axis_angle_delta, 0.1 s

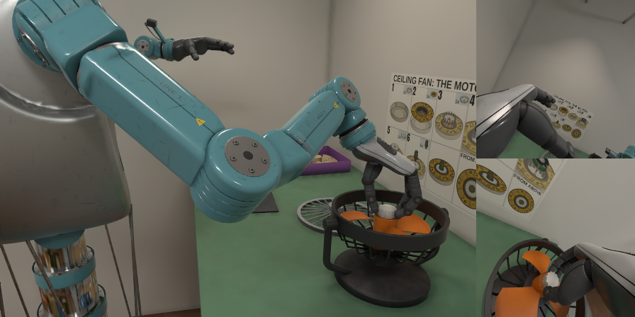R 509 -444 149, 0 0 -100, 55 -84 0, 24, tips 14 26 124, 24 65 125, 6 66 125. L 461 97 431, 10 -96 -26, -98 -5 -19, 96, tips 15 12 123, 21 -106 124, 4 -106 125. Base. Camera -36 -783 431, 52 80 -30, 83 -55 -2

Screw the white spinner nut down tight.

right position: 0.0 0.0 0.1; rotation: 0.00 0.00 1.00 8.5; gripper: 2.4; thumb: 0.0 -0.1 0.0; index: 0.0 0.1 0.0; middle: 0.0 0.1 0.0
left position: 0.0 0.0 0.0
